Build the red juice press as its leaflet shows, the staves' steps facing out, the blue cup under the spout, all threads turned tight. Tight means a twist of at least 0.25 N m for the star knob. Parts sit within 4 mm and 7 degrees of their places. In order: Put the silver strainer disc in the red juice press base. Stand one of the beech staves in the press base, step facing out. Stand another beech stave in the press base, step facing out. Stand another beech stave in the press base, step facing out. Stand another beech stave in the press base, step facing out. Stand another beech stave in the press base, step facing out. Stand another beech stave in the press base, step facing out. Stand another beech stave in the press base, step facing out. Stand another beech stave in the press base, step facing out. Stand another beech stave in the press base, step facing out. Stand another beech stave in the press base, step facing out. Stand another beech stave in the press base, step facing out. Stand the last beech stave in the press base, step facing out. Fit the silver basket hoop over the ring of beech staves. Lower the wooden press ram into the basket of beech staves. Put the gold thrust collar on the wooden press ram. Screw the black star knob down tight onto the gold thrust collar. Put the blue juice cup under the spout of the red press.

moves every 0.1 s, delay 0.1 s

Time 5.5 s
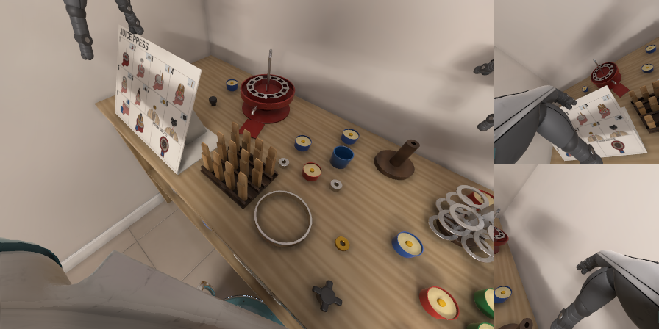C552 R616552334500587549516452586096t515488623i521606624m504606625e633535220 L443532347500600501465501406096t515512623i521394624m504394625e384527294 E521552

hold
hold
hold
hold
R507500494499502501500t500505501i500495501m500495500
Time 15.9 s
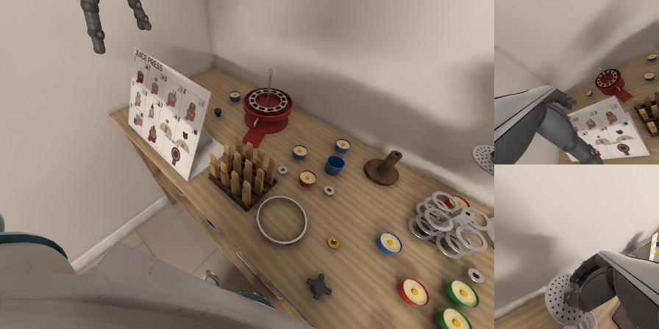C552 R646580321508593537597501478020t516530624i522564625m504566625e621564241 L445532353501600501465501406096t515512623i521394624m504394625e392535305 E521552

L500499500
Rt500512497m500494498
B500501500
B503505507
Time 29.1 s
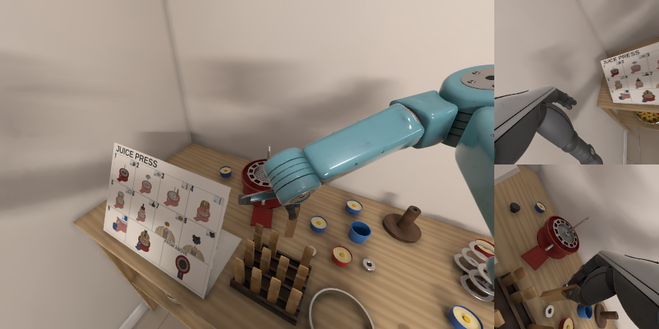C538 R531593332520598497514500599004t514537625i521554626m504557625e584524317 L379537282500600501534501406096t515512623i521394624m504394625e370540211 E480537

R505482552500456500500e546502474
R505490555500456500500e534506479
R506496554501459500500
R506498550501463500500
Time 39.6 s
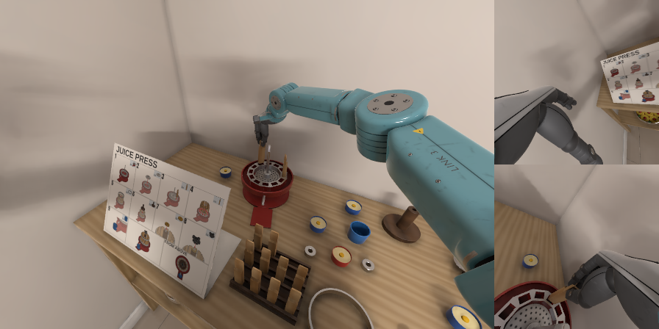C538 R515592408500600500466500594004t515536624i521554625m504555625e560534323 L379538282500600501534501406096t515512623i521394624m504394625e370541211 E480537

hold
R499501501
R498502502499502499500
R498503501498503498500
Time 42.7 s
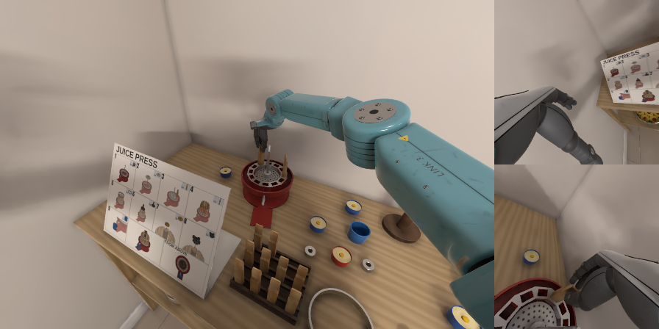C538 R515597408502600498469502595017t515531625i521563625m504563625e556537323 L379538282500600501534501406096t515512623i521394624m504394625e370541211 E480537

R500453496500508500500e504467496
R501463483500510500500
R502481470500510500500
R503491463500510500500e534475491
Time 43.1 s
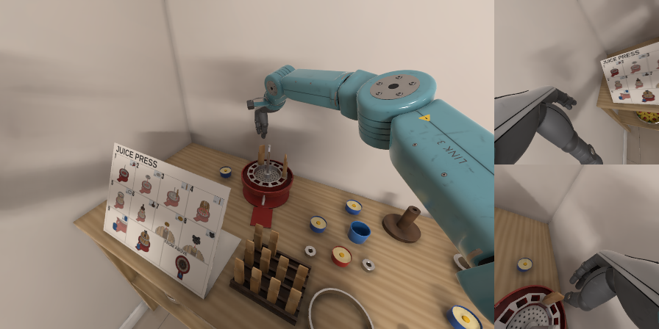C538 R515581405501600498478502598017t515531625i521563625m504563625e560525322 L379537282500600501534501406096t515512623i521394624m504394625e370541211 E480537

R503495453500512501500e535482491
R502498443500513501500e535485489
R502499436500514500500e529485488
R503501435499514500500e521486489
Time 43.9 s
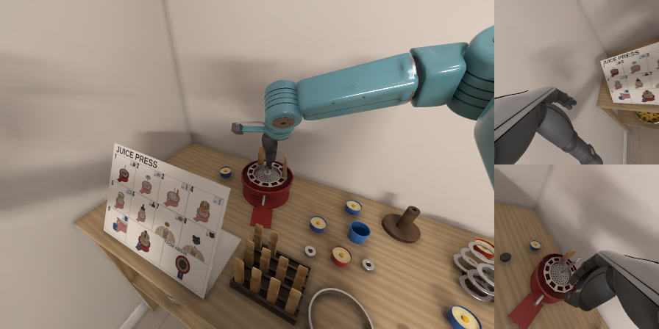C538 R518580359500600500516500599017t515531625i521563625m504563625e582511313 L379538282500600501534501406096t515512623i521394624m504394625e370541211 E480537

R503536446499515500500e482506508
R502542452499515499500
R502541459499513499500
R501535467499510500500e481527513
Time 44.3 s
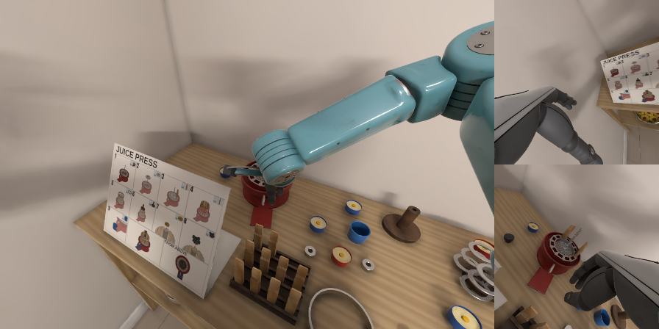C538 R519591338499600501534500594017t515531625i521563625m504563625e575513316 L379537282500600501534501406096t515512623i521394624m504394625e370541211 E480537

R501526478499507500500e488527510
R501518489
R500510497500501500500
hold
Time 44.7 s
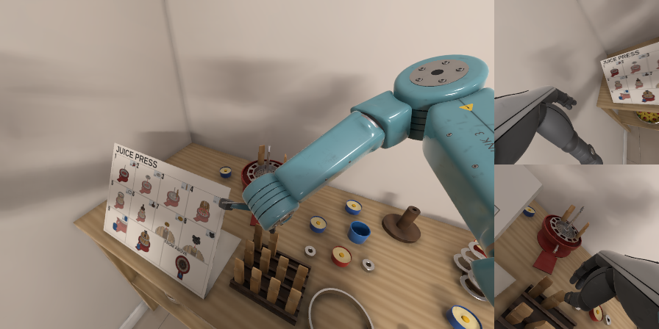C538 R520605326500600500547500588017t515531625i521563625m504563625e569523320 L379537282500600501534501406096t515512623i521394624m504394625e370541211 E480537

R500501500
hold
hold
R500510500
R500520500t500504500i500498500m500497500e499519504
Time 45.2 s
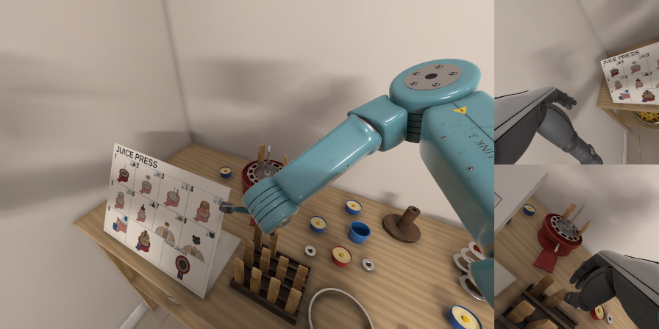C538 R520606326500600500547500588017t515531625i521563625m504563625e569523321 L379538282500600501534501406096t515512623i521394624m504394625e370541211 E480537

R500522500t500506500i500496500m500494500
R500518501t500506500i500496500e501518503
R500511500t500506500i500495500m500494500e499513501
Rt500505500i500495500m500494500e502505501
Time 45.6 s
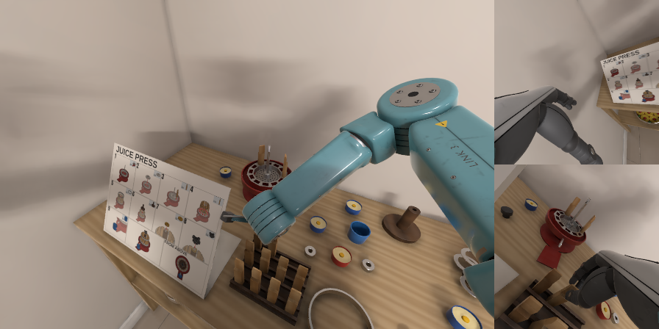C538 R520614326500600500547500588009t515535625i521560625m504558626e568531322 L379538282500600501534501406096t515512623i521394624m504394625e370541211 E480537

R500500500t500500499i500495500m500499500
Rt500504499i500499500m501499499
Rt501508497i500497498m501498498
Rt501513496i499496498m501496498
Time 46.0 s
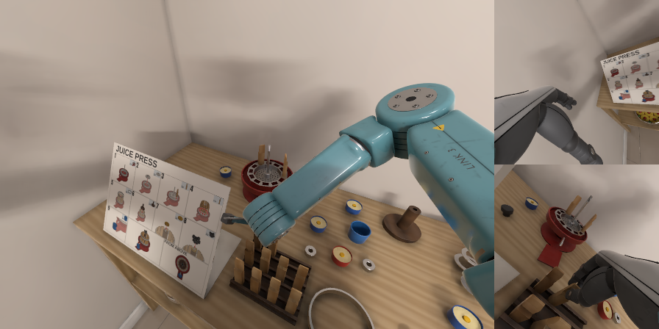C538 R520615326500600500547500588005t515536625i521556626m504556626e568532322 L379537282500600501534501406096t515512623i521394624m504394625e370540211 E480537

Ri499494497m500496498
R500496500
R500488500
R500475503500498500500
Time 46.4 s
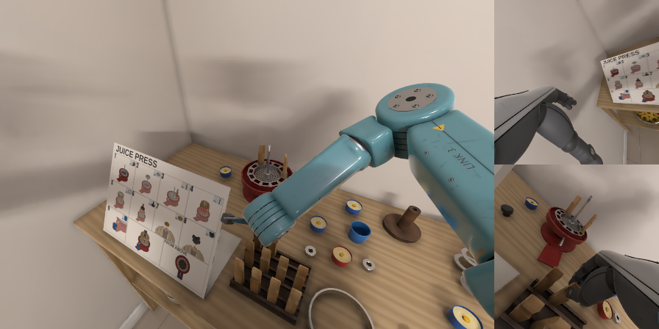C538 R520614326500600500547500588003t515538624i521557625m504556625e568532322 L379537282500600501534501406096t515512623i521394624m504394625e370540211 E480537

R501460509500493500500
R504453520500485500500e533468486
R508455533499474500500
R510462544499466500500
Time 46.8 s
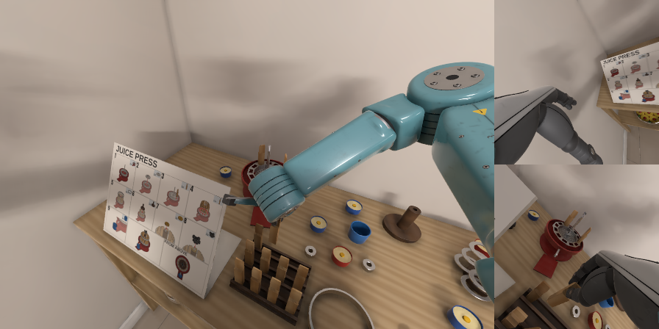C538 R520602329500600500540500592003t515538624i521557625m504556625e577522319 L379537282500600501534501406096t515512623i521394624m504394625e370541211 E480537

R511471552500462500500
R512482556500461500500e542506479
R513492558500461500500e527509486
R513498556501464500500e513509494
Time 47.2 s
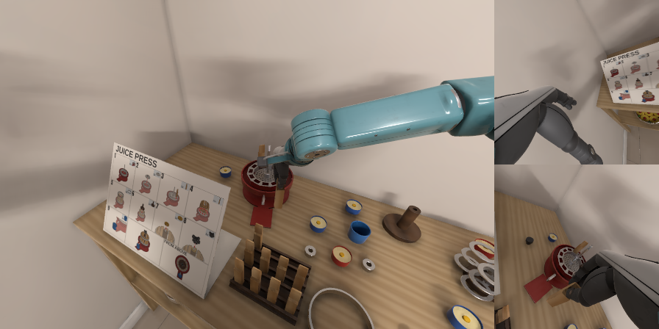C538 R525587351500600498485502599003t515538624i521557625m504556625e598520309 L379537282500600501534501406096t515512623i521394624m504394625e370541211 E480537

R512502550501469500500e502508501
R510501546501472500500
R508503541501474500500
R508509537501477500500
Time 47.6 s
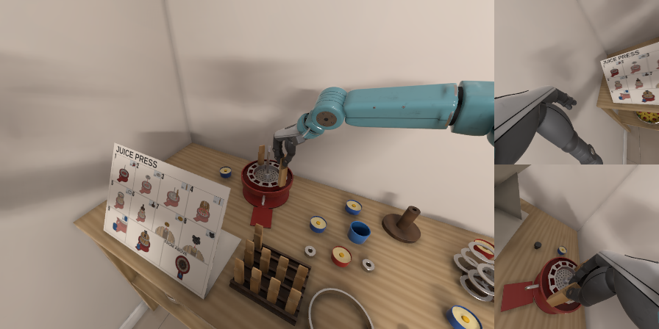C538 R530587372500600499442501581003t515538624i521557625m504556625e599524309 L379538282500600501534501406096t515512623i521394624m504394625e370541211 E480537

R506512526501483500500
R503513512501491500500
R500509503
R500505500
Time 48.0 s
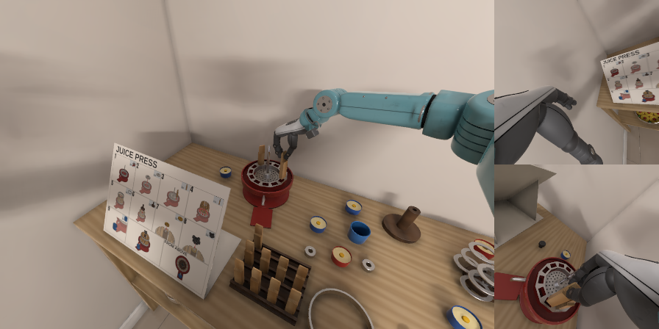C538 R532591384500600500424500565003t515538624i521557625m504556625e594531313 L379538282500600501534501406096t515512623i521394624m504394625e370541211 E480537

hold
hold
hold
hold
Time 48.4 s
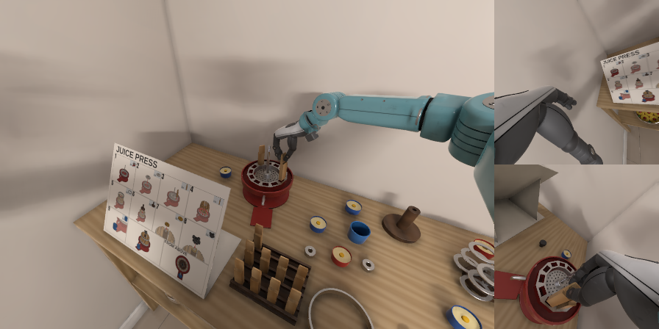C538 R532592384500600500424500565003t515538624i521557625m504556625e594531314 L379538282500600501534501406096t515512623i521394624m504394625e370541211 E480537

R500500500500499500500
R500501500500495500500
R500503500501492501500
R500504500501494501500
R500505500
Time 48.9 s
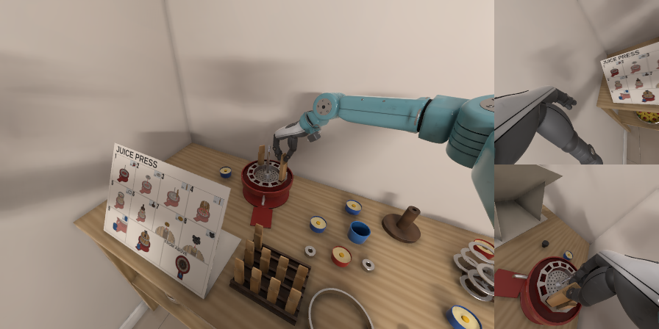C538 R532592384500600500421500561003t515538624i521557625m504556625e594533314 L379538282500600501534501406096t515512623i521394624m504394625e370541211 E480537

R500505500
R500506500
R500506500
R500506500
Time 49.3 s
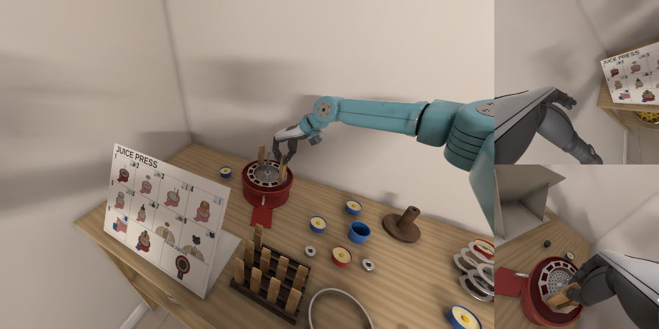C538 R532595384499600501419499558003t515538624i521557625m504556625e594534314 L379538282500600501534501406096t515512623i521394624m504394625e370541211 E480537

R500506500t501508498i500495499
R500506500t500503499i500498499m500499499
R500505500t500499500i500501500m500501500
R500504500t500499500
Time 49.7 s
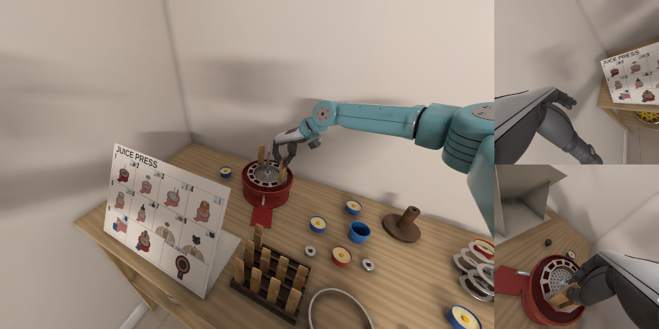C538 R532597384499600501419499558004t515538624i521557625m504556625e594535314 L379538282500600501534501406096t515512623i521394624m504394625e370541211 E480537

Rt500498500i500502500m500502500
Rt500498500i500502500m500503500
Rt500495500i500505500m500506500
Rt500495500
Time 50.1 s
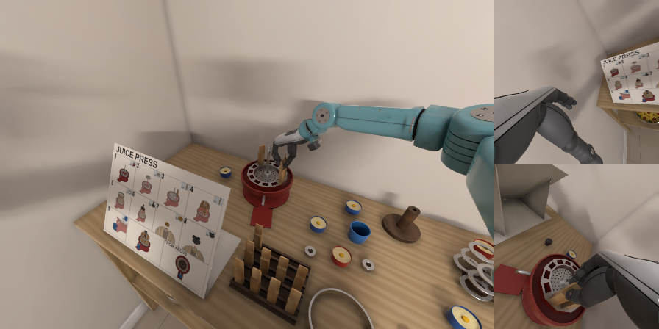C538 R532599384499600501419499558008t515535625i521559625m504558625e594536314 L379538282500600501534501406096t515512623i521394624m504394625e370541211 E480537

Ri500503500
hold
hold
R500498500
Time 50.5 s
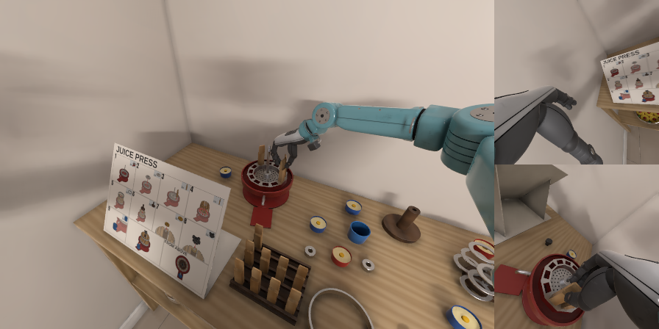C538 R532599384499600501419499558018t515531625i521563625m504563626e594536314 L379538282500600501534501406096t515512623i521394624m504394625e370541211 E480537

R500494500
R500487500
R500478497500496499500e501487498
R500466489501485499500
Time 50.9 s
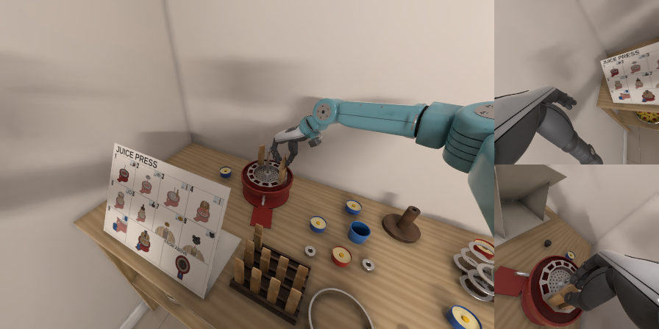C538 R532595384499600501418499558018t515530625i521563625m504563626e594535314 L379538282500600501534501406096t515512623i521394624m504394625e370541211 E480537

R500463475503475498500
R502477455503469498500
R502493439503467499500
R503500432503466499500e531506478
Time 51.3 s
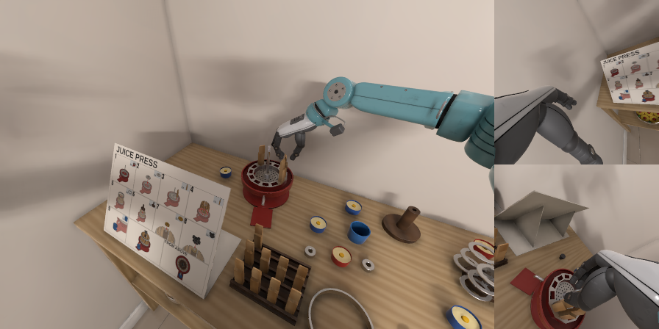C538 R532583373501600505405500530018t515530625i521563625m504563626e600531311 L379538282500600501534501406096t515512623i521394624m504394625e370541211 E480537

R503501431503465500500e526504480
R502502431503464500500e522504481
R502505431503464501500e519506482
R503513432503464501500
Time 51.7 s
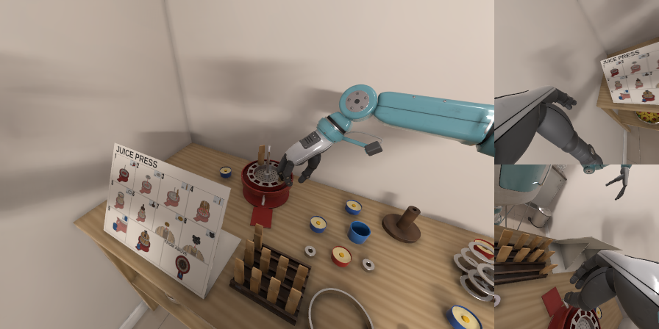C538 R533583341497599512404500474018t515530625i521563625m504563626e611533302 L379538282500600501534501406096t515512623i521394624m504394625e370541211 E480537

R503522435503464501500
R503531440503464502500
R503537446502466503500
R503536454501470502500
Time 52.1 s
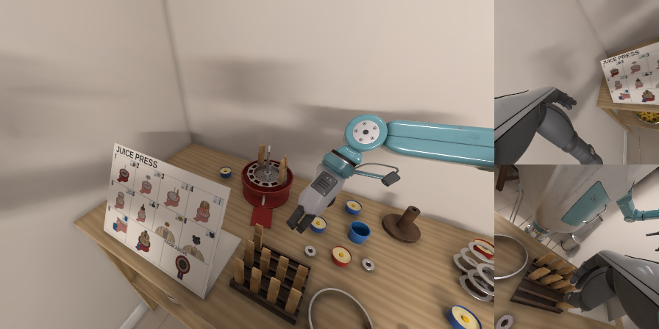C538 R534591318489598514425501434018t515530625i521563625m504563626e617537296 L379538282500600501534501406096t515512623i521394624m504394625e370541211 E480537

R502530465501477502500
R501523479500486501500
R500516491499494500500e498500504
R500508497500498500500
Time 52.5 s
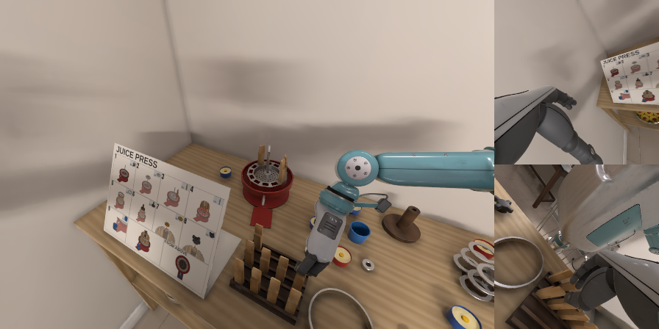C538 R535604303482598511452501412018t515530625i521563625m504563626e616541296 L379538282500600501534501406096t515512623i521394624m504394625e370541211 E480537

R500502500
hold
hold
hold
R500510500
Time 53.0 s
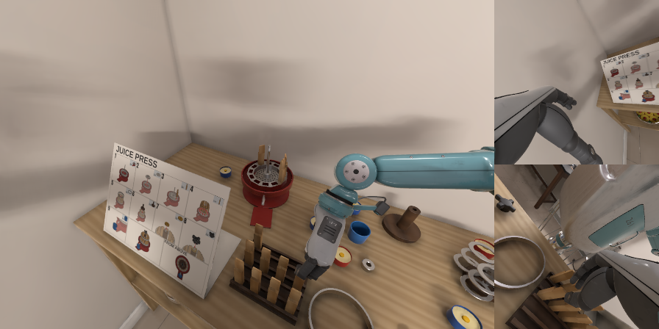C538 R535606302482598510453501412018t515530625i521563625m504563626e616540297 L379537282500600501534501406096t515512623i521394624m504394625e370541211 E480537

R500520500t500504500i500498500m500497500
R500522500t500506500i500496500m500494500
R500518501t500506500
R500510500t500506500i500496501m500494500
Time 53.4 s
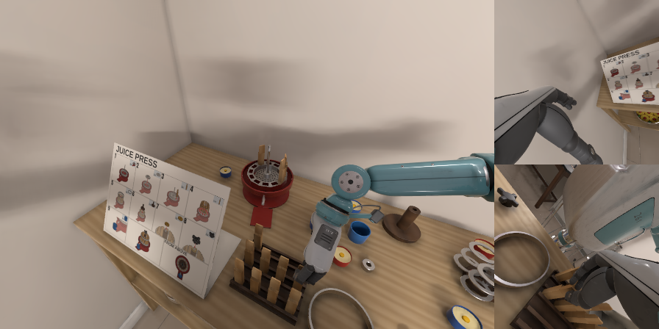C538 R535612302482598510453500412013t515533625i521562625m504561626e615542298 L379537282500600501534501406096t515512623i521394624m504394625e370541211 E480537

R500504500t500505500i500496501m500494500
Rt500503500i500495500m500497500
Rt500500499i500492499m500500499
Rt501505499i500496499m500497499
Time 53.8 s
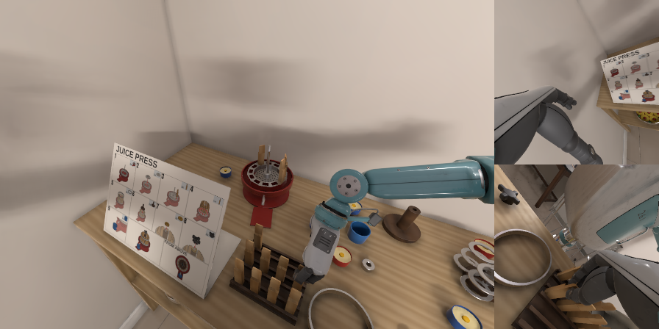C538 R535615302482598510453500412005t515536625i521557626m504556626e614543299 L379537282500600501534501406096t515512623i521394624m504394625e370541211 E480537

R500500500t501510497i500495498m500495498
Rt502515496i500495498m500494498
R500495500499500500500t502515495i500493497
R500487500m501495498
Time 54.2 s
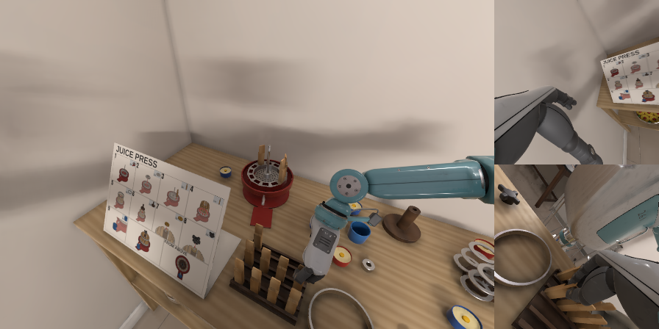C538 R535615302482598510453500412003t515537625i521556626m503555626e614543299 L379537282500600501534501406096t515512623i521394624m504394625e370541211 E480537

R500472500500502500500t501513496i499492497
R500455500500506500500
R499444502500512500500
R497439507500520500500
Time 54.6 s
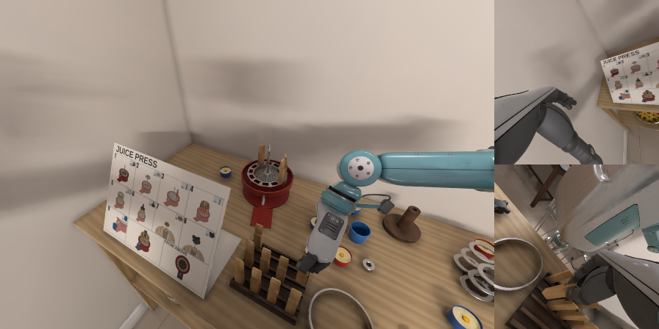C538 R535600302482598511448500415003t515538625i521556626m504555626e617541296 L379537282500600501534501406096t515512623i521394624m504394625e370541211 E480537

R494450521500527500500
R489470542499530500500e498489505
R484488558499529500500e488490515
R482497563500528500500e483492521
